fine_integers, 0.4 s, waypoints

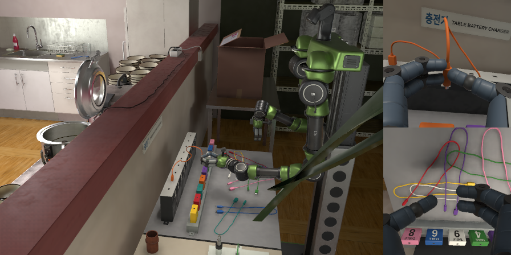R 289 -259 188, 0 2 -100, -17 98 2, 25, tips 0 -22 130, 12 20 130, -12 20 130. L 580 93 220, 100 -2 8, -3 -100 6, 2, tips 0 9 126, 12 -9 130, -12 -10 130. Base. Camera 360 1747 1097, 15 -91 -39, -99 -17 1
28906,-25945,18775,-2752,31234,378,2481,0,-2173,12974,1151,2018,13049,-1151,2019,13049,58046,9288,22022,20871,387,22655,166,0,927,12601,1151,-895,12970,-1152,-1004,13039,0,0,0

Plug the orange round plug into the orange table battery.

28909,-25957,18759,-2751,31228,383,2532,0,-2195,12984,1151,2071,13061,-1151,2072,13061,57483,9311,14646,21081,-311,23711,0,0,-77,11955,1152,33,12391,-1151,37,12445,-1,0,0
